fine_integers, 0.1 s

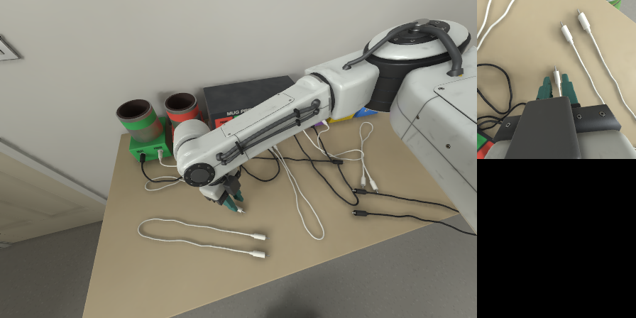R 674 145 53, -27 -29 -92, -72 70 0, 22. Base. Head -14 54. Camera 513 177 494, 56 -15 -81, -25 -97 0
67427,14549,5344,10773,-25428,2253,2250,0,0,0,-2518,9493

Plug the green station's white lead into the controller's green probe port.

67424,14567,2839,11053,-25318,2307,2250,22,1,-1,-2544,9497
